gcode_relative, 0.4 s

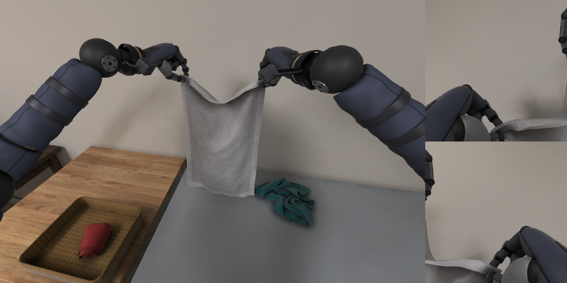R 675 -90 1321, 64 20 -74, 71 23 67, 0, tips 16 40 123, 16 57 125, 7 45 63, -10 43 56, -22 42 51. L 709 130 1321, 55 -37 -74, -61 42 -67, 0, tips 15 -40 123, 16 -56 125, 7 -45 62, -10 -43 56, -22 -42 51. Base. Head 4 33. Camera 139 6 1473, 84 6 -55, 7 -100 0

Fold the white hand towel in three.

G4 P0
